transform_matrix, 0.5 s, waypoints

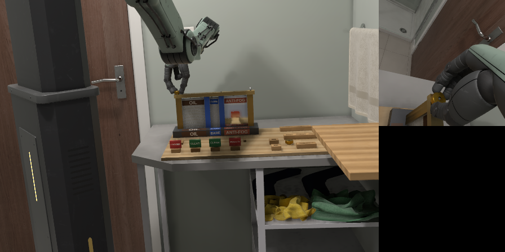R 517 518 197, -3 5 -100, -44 90 6, 15, tips 19 39 148, 31 73 149, 8 73 149, -13 51 67. Base. Camera -390 -937 444, 53 82 -23, 83 -56 -7
matrix: -0.898 -0.440 -0.031 0.517 -0.441 0.896 0.048 0.518 0.007 0.057 -0.998 0.197; gripper: 0.015; thumb: 0.019 0.039 0.148; index: 0.031 0.073 0.149; middle: 0.008 0.073 0.149; ring: -0.013 0.051 0.067
base: 0.000 0.000 0.000

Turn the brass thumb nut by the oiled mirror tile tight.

matrix: -0.993 -0.113 -0.013 0.516 -0.114 0.992 0.062 0.519 0.005 0.063 -0.998 0.197; gripper: 0.000; thumb: 0.024 0.070 0.136; index: 0.029 0.059 0.144; middle: 0.007 0.060 0.142
